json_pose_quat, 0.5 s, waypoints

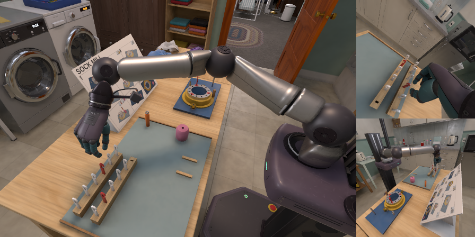R 624 271 141, 0 -1 -100, -11 99 0, 5, tips 15 32 124, 15 61 125, 6 43 74, -10 40 66, -21 39 59. Base. Camera 286 516 624, 28 -69 -67, -90 -43 7
{"arm": {"position": [0.624, 0.271, 0.141], "rotation": [0.002, 0.055, -0.999, 0.002], "gripper": 0.005, "thumb": [0.015, 0.032, 0.124], "index": [0.015, 0.061, 0.125], "middle": [0.006, 0.043, 0.074], "ring": [-0.010, 0.040, 0.066], "little": [-0.021, 0.039, 0.059]}, "base": [0.000, 0.000, 0.000]}

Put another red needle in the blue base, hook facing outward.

{"arm": {"position": [0.626, 0.291, 0.098], "rotation": [0.000, 0.057, -0.998, 0.000], "middle": [0.006, 0.043, 0.073], "little": [-0.021, 0.039, 0.058]}}
